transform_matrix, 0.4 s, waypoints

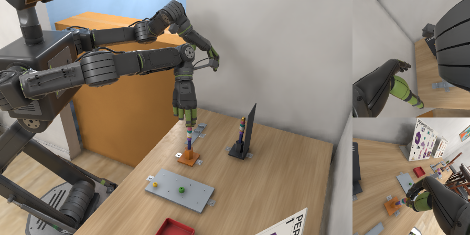R 583 -111 944, 1 0 -100, 19 -98 0, 5, tips 14 36 126, 24 56 126, 6 56 125, -10 40 66, -21 39 60. L 597 108 1046, 0 0 -100, -100 0 0, 96, tips 15 12 123, 21 -106 124, 4 -106 125, -13 -107 122, -28 -104 102. Base. Camera 660 -936 1515, -12 82 -56, 99 14 -1
right matrix: 0.981 0.191 0.012 0.583 0.191 -0.982 -0.001 -0.111 0.011 0.003 -1.000 0.944; gripper: 0.005; thumb: 0.014 0.036 0.126; index: 0.024 0.056 0.126; middle: 0.006 0.056 0.125; ring: -0.010 0.040 0.066; little: -0.021 0.039 0.060
left matrix: 0.001 -1.000 -0.002 0.597 -1.000 -0.001 0.001 0.108 -0.001 0.002 -1.000 1.046; gripper: 0.096; thumb: 0.015 0.012 0.123; index: 0.021 -0.106 0.124; middle: 0.004 -0.106 0.125; ring: -0.013 -0.107 0.122; little: -0.028 -0.104 0.102
base: 0.000 0.000 0.000

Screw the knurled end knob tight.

right matrix: 0.949 -0.315 0.004 0.581 -0.315 -0.949 -0.015 -0.110 0.009 0.013 -1.000 0.942; gripper: 0.000; thumb: 0.017 0.040 0.124; index: 0.024 0.055 0.126; middle: 0.006 0.055 0.125
left matrix: 0.001 -1.000 -0.001 0.597 -1.000 -0.001 0.001 0.108 -0.001 0.001 -1.000 1.046
